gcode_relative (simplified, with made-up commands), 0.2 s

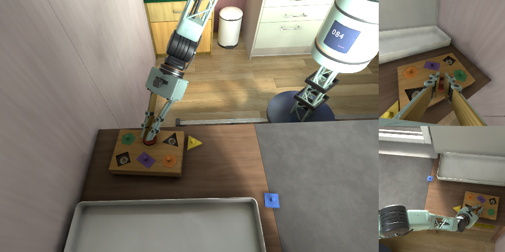R 1120 -140 88, 68 22 -70, 31 -95 0, 12. Base. Camera 1230 319 775, -31 -47 -83, -80 60 -4

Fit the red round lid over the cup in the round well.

G91 G1 X1.9 Y1.1 Z-1.5 A0.0 B0.1 C-0.5 S7.5
